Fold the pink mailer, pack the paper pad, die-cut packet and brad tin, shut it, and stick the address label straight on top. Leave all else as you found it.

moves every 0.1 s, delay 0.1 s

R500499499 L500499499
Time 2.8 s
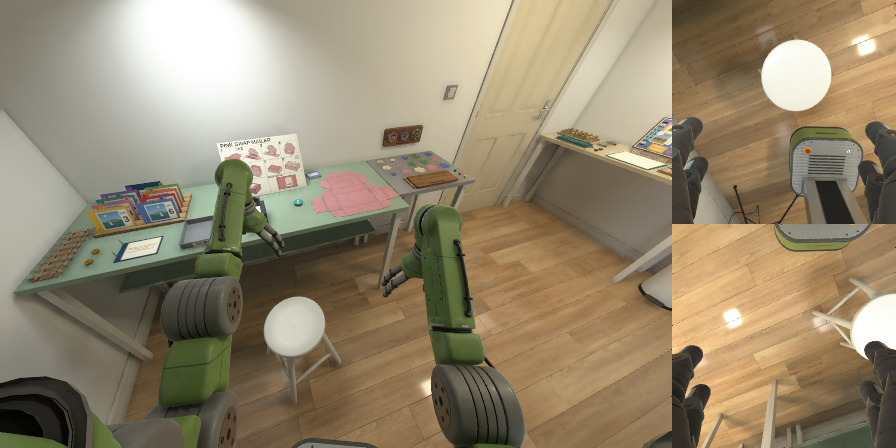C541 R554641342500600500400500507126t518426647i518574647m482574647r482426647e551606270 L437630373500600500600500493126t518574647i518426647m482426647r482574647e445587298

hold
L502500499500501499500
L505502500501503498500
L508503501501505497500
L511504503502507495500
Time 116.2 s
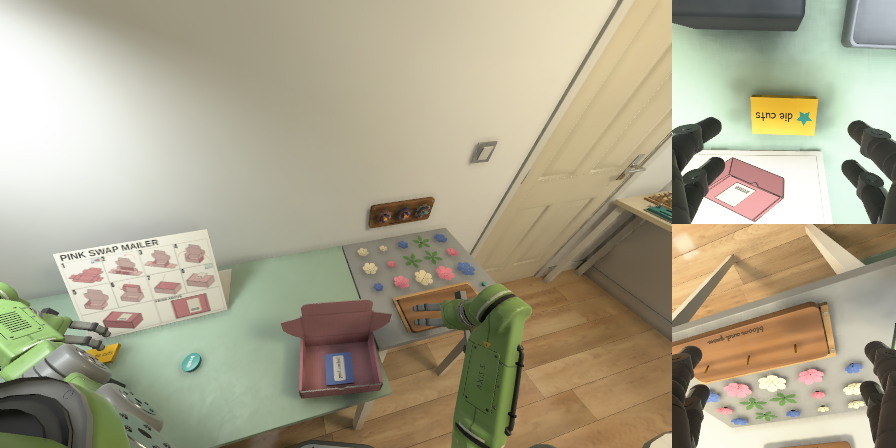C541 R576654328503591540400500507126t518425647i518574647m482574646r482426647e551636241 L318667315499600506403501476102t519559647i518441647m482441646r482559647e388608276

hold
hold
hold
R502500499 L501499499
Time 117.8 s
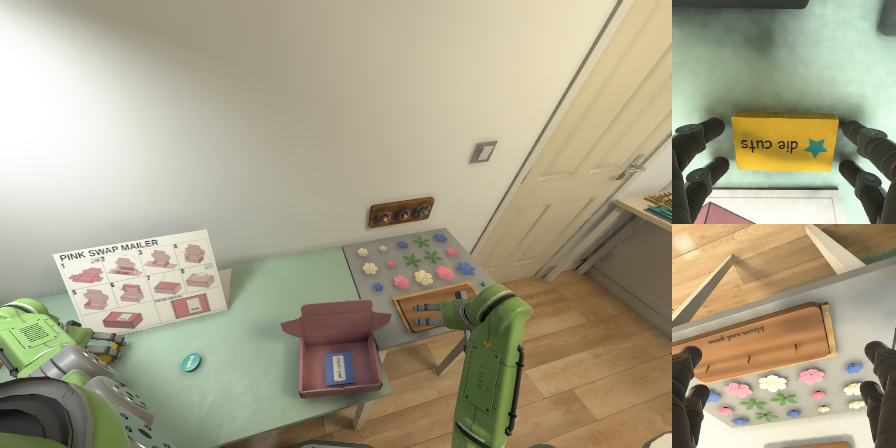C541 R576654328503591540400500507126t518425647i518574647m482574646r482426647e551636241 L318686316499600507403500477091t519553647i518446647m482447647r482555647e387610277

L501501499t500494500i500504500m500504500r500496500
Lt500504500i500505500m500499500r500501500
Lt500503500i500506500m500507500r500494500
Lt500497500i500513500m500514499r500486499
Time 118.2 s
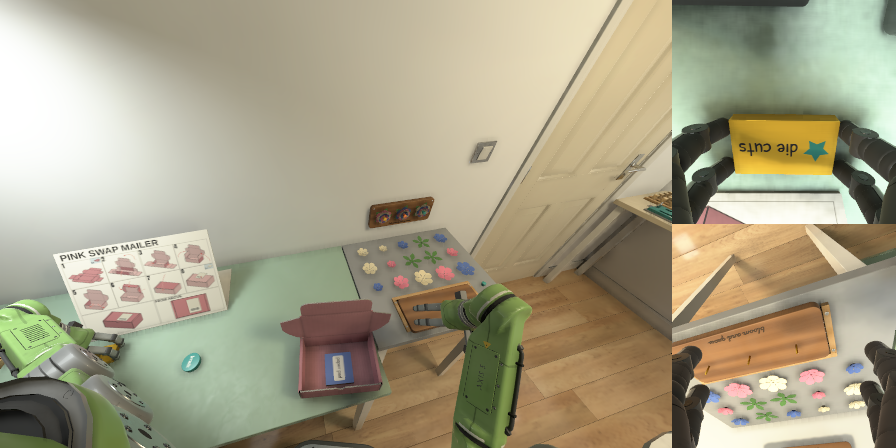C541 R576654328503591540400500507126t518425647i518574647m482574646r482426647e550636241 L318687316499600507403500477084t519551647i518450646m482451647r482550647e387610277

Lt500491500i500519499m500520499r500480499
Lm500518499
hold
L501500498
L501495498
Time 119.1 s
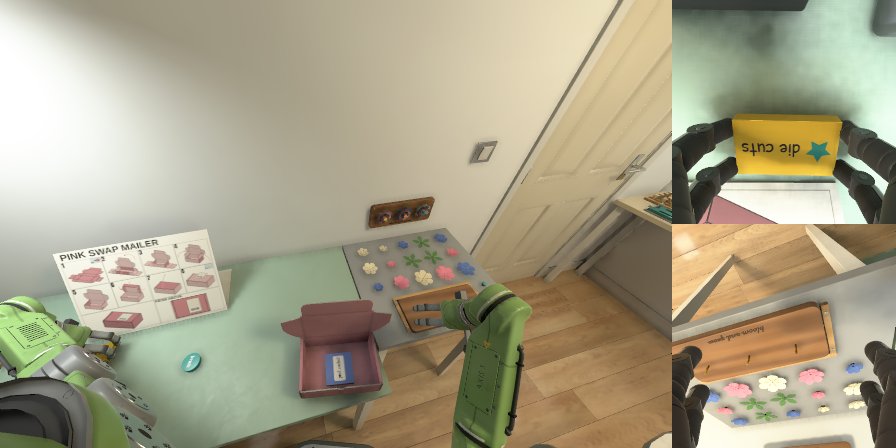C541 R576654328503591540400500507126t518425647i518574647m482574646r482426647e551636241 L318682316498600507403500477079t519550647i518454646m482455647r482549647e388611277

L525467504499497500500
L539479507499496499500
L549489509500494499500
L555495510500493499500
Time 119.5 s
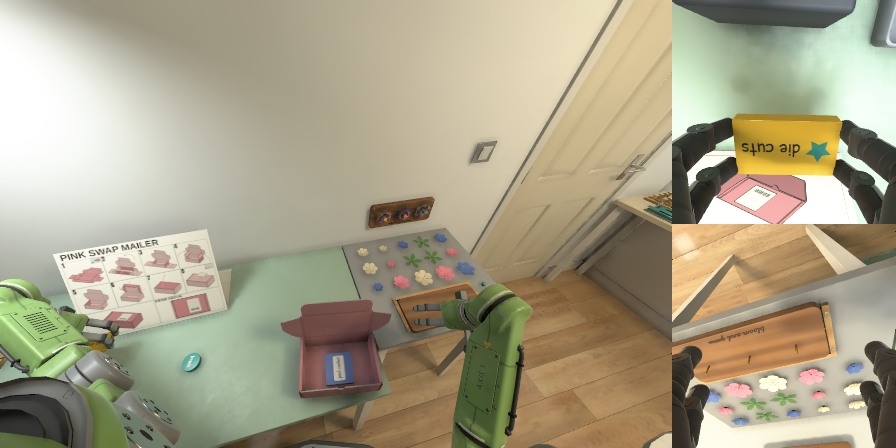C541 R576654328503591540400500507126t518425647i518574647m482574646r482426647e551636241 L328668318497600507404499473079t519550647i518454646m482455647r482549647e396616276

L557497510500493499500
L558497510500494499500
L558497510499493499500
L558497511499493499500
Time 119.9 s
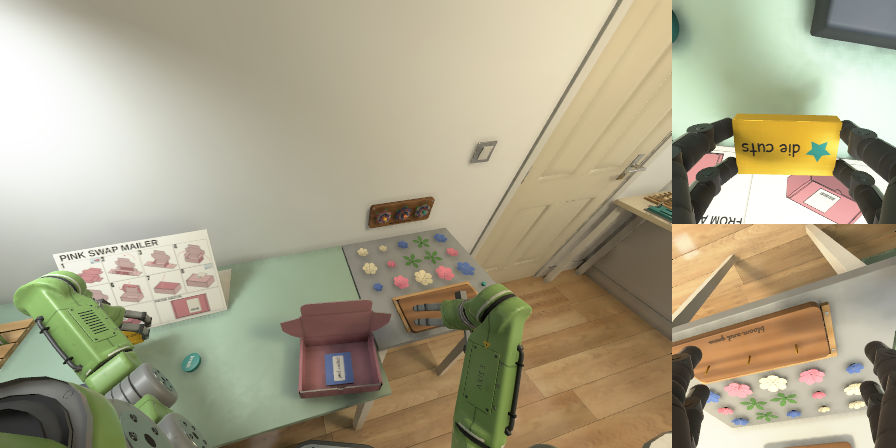C541 R576654328503591540400500507126t518425647i518574647m482574646r482426647e550636241 L351667322496600507407499463079t519550647i518454646m482455647r482549647e413626273

L558498511500493499500
L557498511500493499500
Re500501500 L558497511500493498500e529503492
L558497510500494498500
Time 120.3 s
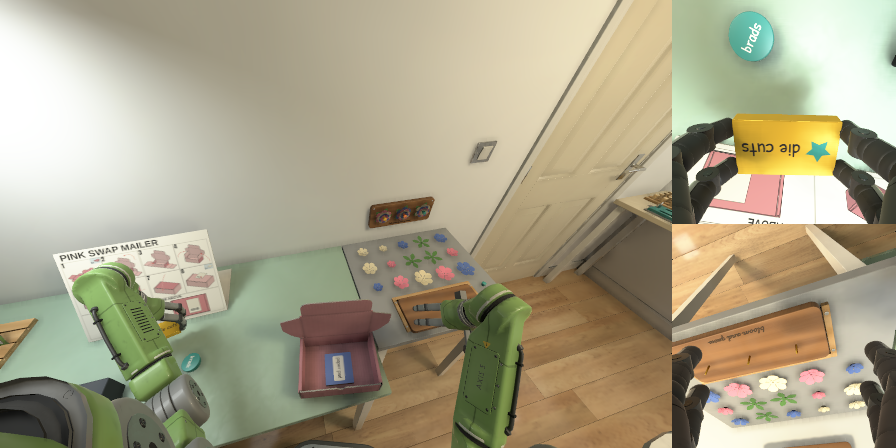C541 R576654328503591540400500507126t518425647i518574647m482574646r482426647e550636241 L375666327496600506411499454079t519550647i518454646m482455647r482549647e427631270

L558497510500494499500
L557498511499493499500
L556498511499493499500
R500499499 L555498510500493499500
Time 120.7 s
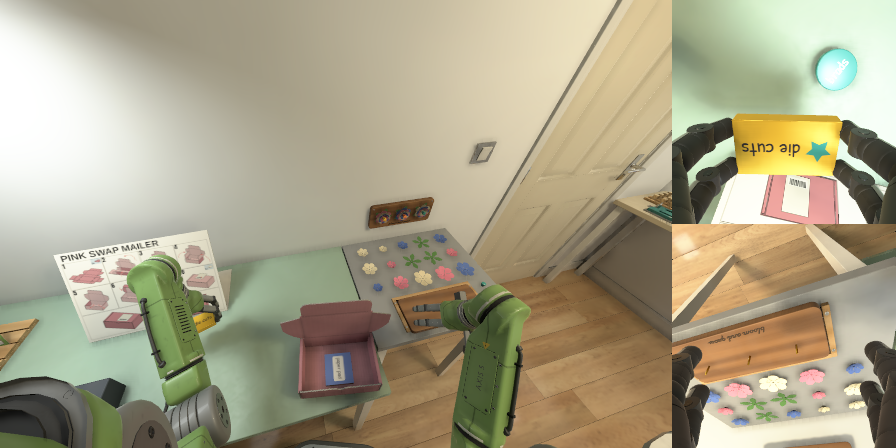C541 R576655328503591540400500507126t518425647i518574647m482574646r482426647e550636241 L399665332496600506416500445079t519550647i518454646m482455647r482549647e438633267

L552498509500494499500
L541498507500495499500
L528498504500497499500
L514499502
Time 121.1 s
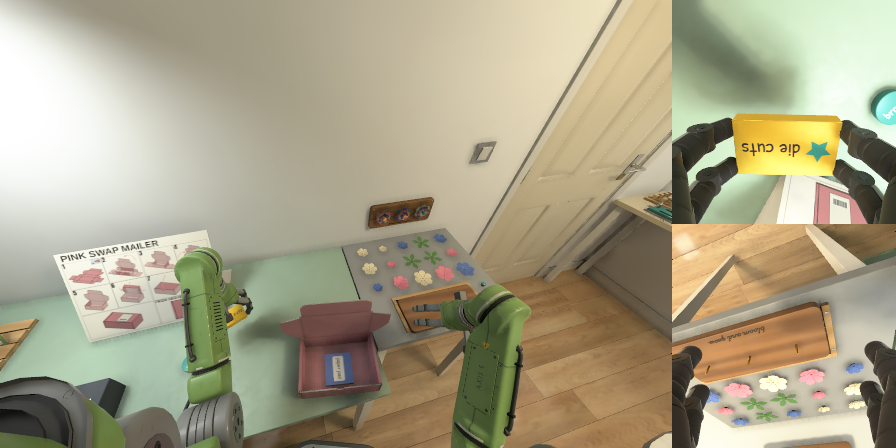C541 R576654328503591540400500507126t518425647i518574647m482574646r482426647e550636241 L420664336495600505422500438079t519550647i518454646m482455647r482549647e444634265

Le504481492
Le503482492
hold
L501499499
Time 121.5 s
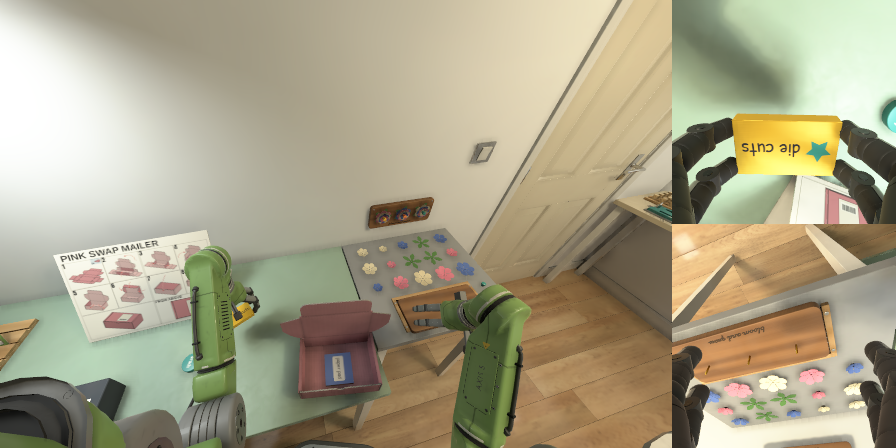C541 R576654328503591540400500507126t518425647i518574647m482574646r482426647e550636241 L424664336496600505422500437079t519550647i518454646m482455647r482549647e445634265

R500495499e500495500 L501494499e500496500
R500487499e500488500 L500487499e500488500
R500482499e500483500 L499482499e500483500
R500484499e500484500 L500484498e500485500
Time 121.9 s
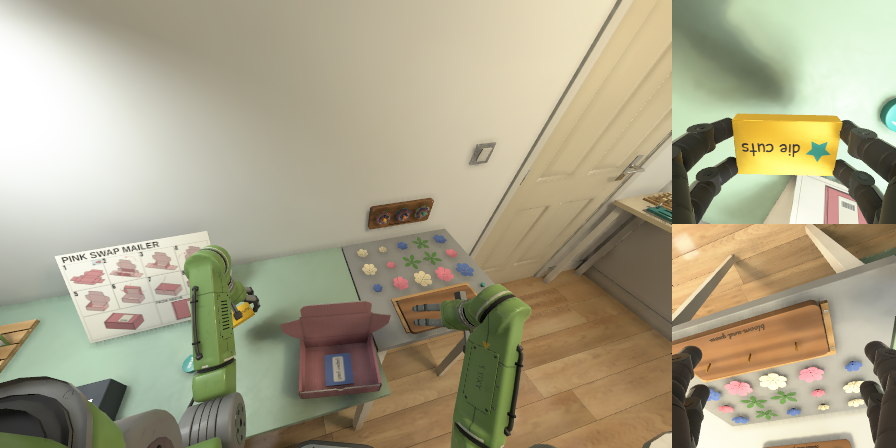C541 R576654328503591540400500507126t518425647i518574647m482574646r482426647e550636241 L424664336496600505422500437079t519550647i518454646m482455647r482549647e445633265

R500491499e500490500 L500490499e500491500
hold
hold
hold
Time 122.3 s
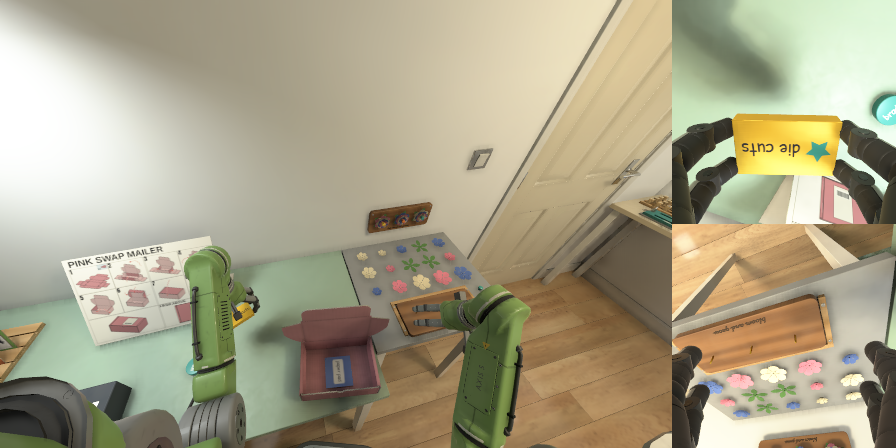C541 R576655328503591540400500507126t518425647i518574647m482574646r482426647e550636241 L424664336496600505422500437079t519550647i518454646m482455647r482549647e445634266

B495497502
B483490507
B469482513
L503496493501499501500 B460476517
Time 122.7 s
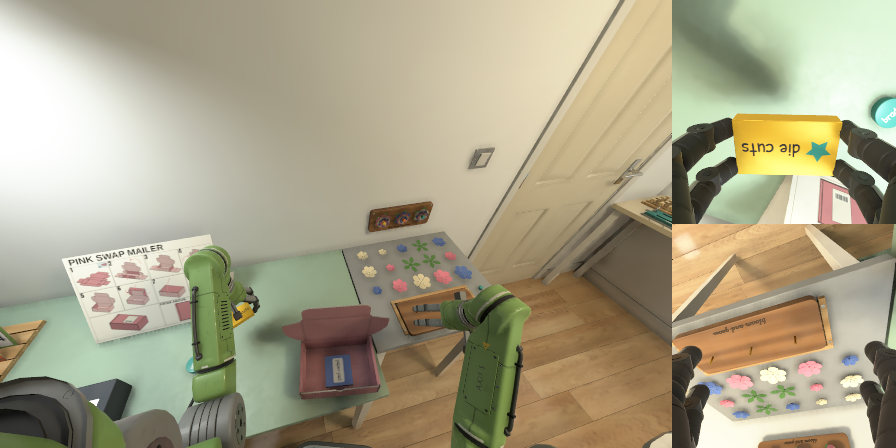C541 R576655327503592540400501507126t518425647i518574647m482574646r482426647e551636238 L424665335496600504422500437079t519550647i518454646m482455647r482549647e446633263

B458474518
B463477516
B474485511
B488494505
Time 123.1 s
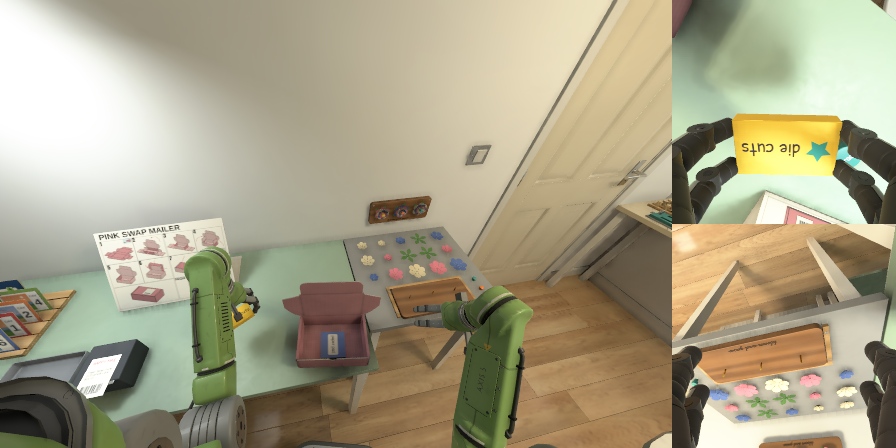C540 R576654329503591541400500507126t518425647i518574647m482574646r482426647e549636243 L424663337495600506423500436079t519550647i518454646m482455647r482549647e444634268

B491499504
B479500509
B462499515
B451498518
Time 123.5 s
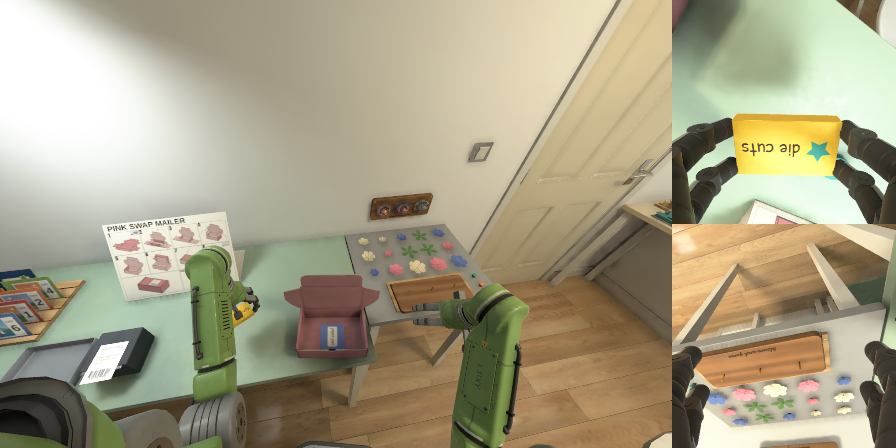C541 R576655327503592539400500507126t518425647i518574647m482574646r482426647e550636237 L424665335496600504423499436079t519550647i518454646m482455647r482549647e445634262

B447497518
B452497517
B465497513
R501505511 B483499507
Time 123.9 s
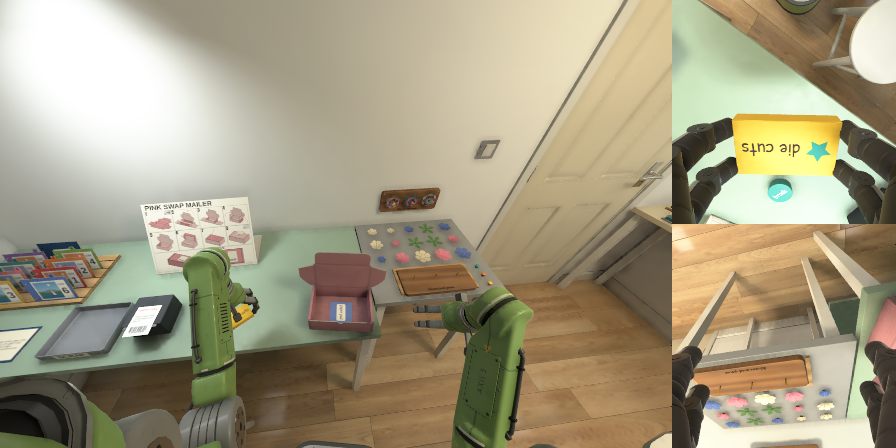C540 R576653329503591542400500507126t518425647i518574647m482574646r482426647e550637244 L424663337496600506423501436079t519550647i518454646m482455647r482549647e446634268

hold
hold
hold
hold
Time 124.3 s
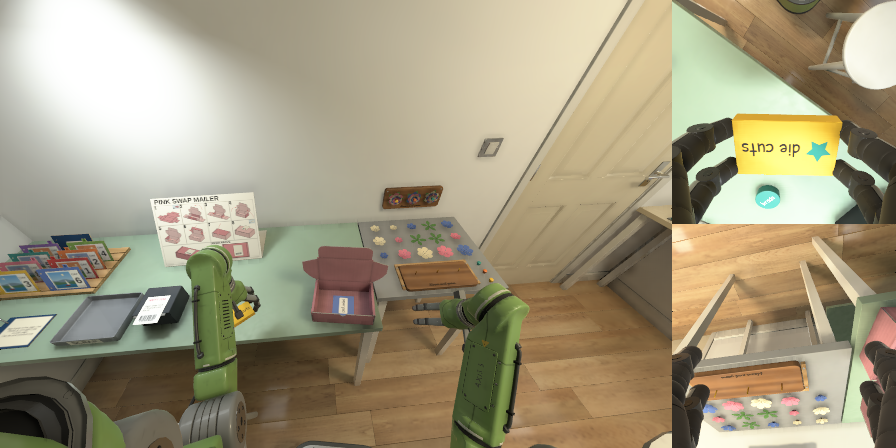C541 R576655328503592540400500507126t518425647i518574647m482574646r482426647e550636241 L424665337495600505423500437079t519550647i518454646m482455647r482549647e445634265

hold
hold
hold
hold
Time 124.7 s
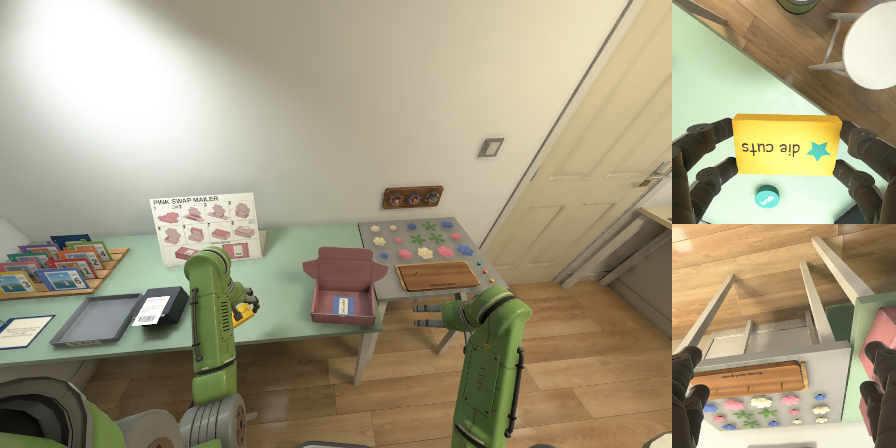C540 R576654328503591541400500507126t518425647i518574647m482574646r482426647e550636241 L424664336496600506423500436079t519550647i518454646m482455647r482549647e445634266

hold
R499501503500495498500t500502500i500499500m500499500r500501500 L509500503500502500500
R497501503500489495500t500507500i500493500m500493500r500507500 L520500503500505500500e505498500
R495501505500482492500t500512500i500488500m500488500r500512500 L535501506500509500500
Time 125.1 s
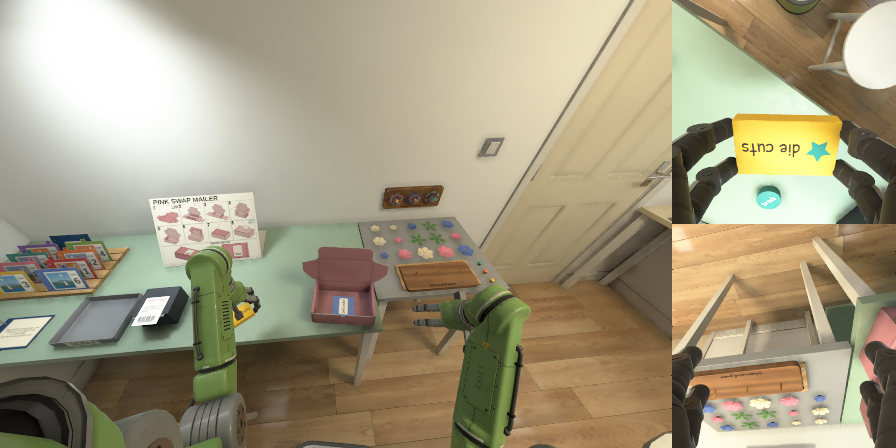C541 R576655328503591540400501504126t518426647i518574647m482574647r482426647e550636240 L425665336496600505422500437079t519550647i518454646m482455647r482549647e446634265

R494503509499477490500t500511500i500489500m500488500r500511500 L546502510500513500500
R493505513499473488500t500509500i500489500m500489500r500511500 L552502513500514500500
R492504514500471487500t500506500i500489500m500489500r500511500 L555502515500514499500
R491503513500471488500t500505500i500489500m500489500r500511500 L555503515500514499500
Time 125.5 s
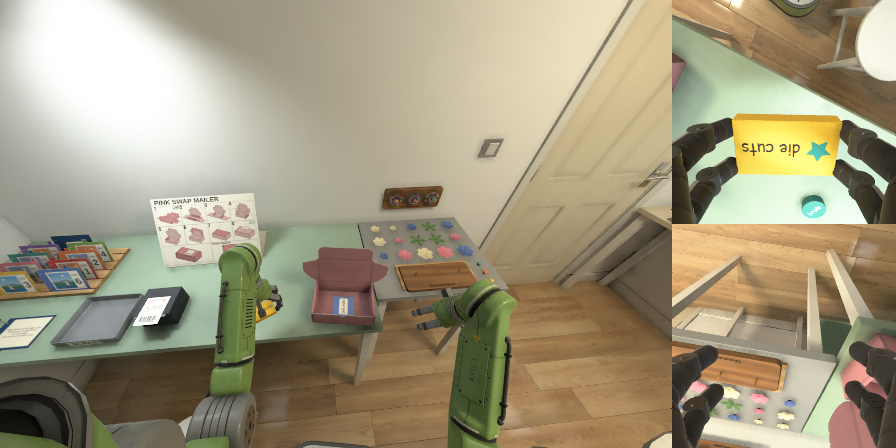C541 R573657333503592540405515472103t518440647i518560647m482559647r482440647e551636243 L443666341496600505413499451079t519550647i518454646m482455647r482549647e449635268

R492503513499471488500t500505500i500489500m500489500r500511500 L554503513500515499500
R492504512499471487500t500507500i500489500m500489500r500511500 L554502513501515499500
R492504512500471487500t500508500i500489500m500488500r500511500 L555502513501515499500
R492504512500471488500t500509500i500489500m500488500r500511500 L555502514500514499500
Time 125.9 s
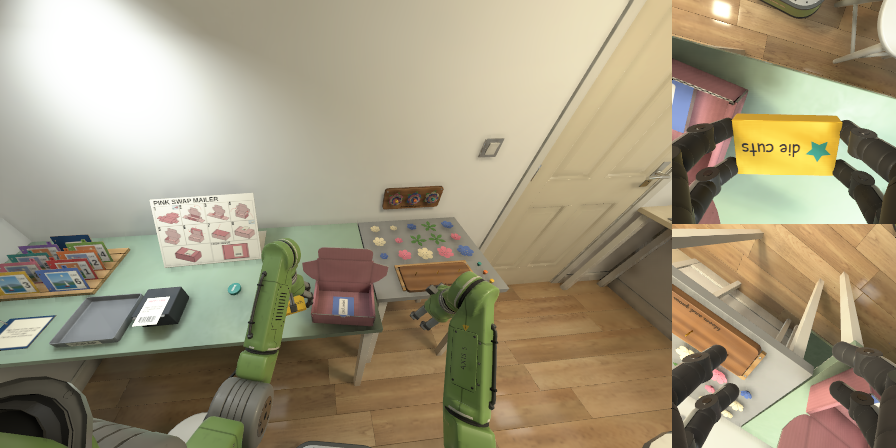C541 R570659339503592540430530435082t518447647i518546647m482546647r482454647e551635246 L467668347497600506404499471079t519550647i518454646m482455647r482549647e456635274

R492504513500472488500t500509500i500488500m500488500r500512500 L555501514500514499500
R492503513500472488500t500509500i500488500m500488500r500512500 L554502514501515499500
R492503511500474488500t500509500i500488500m500488500r500512500 L552504514501514499500
R494502508500480491500t500511500i500488500m500489500r500512500 L544511513501512499500
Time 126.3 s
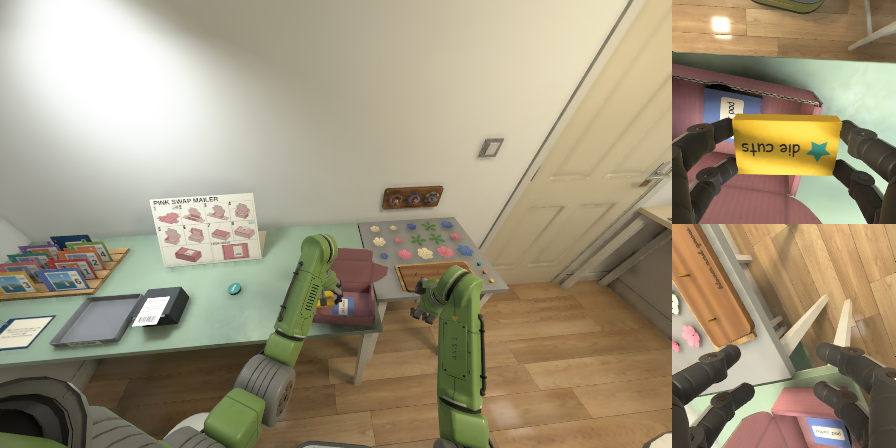C541 R566661345502591540470539413057t518459647i518532647m482531647r482468647e551634250 L490669354498600506400499492079t519550647i518454646m482455647r482549647e465633282

R496501505500486494500t500512500i500494500m500494500r500506500 L534520513501509499500
R497500502500493497500t500513500i500495500m500496500r500505500 L520530511501505499500
Rt500502499i500496499m500496499r500504499 L507537508501502498500
Rt500505498i500490497m500490497r500510497 L500535504
